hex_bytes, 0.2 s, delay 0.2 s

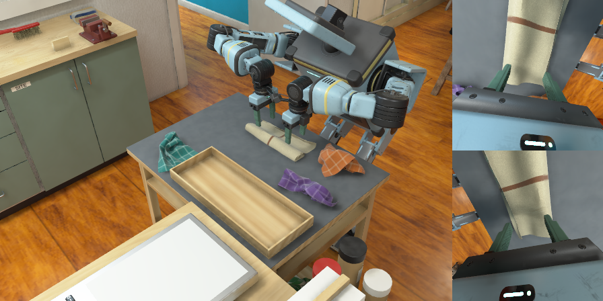R 97 980 1438, 6 100 -5, -76 1 -65, 66. L 198 980 1319, -4 100 6, 76 -1 64, 67. Base. Camera 1890, -4 62 79, 100 6 0

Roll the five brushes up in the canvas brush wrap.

81186281780080080050E80479D815800800800528800800800
